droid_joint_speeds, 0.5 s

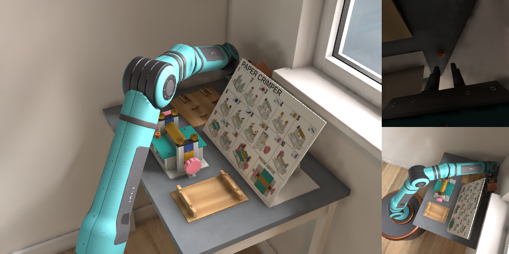R joints -20 34 78 -47 86 125, 918 146 54, 7 -74 -66, 99 0 11, 27. Camera -136 -617 903, 54 59 -60, 73 -68 0

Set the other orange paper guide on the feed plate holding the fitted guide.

[0.00, 0.03, 0.03, 0.01, -0.04, 0.03, 0.76]
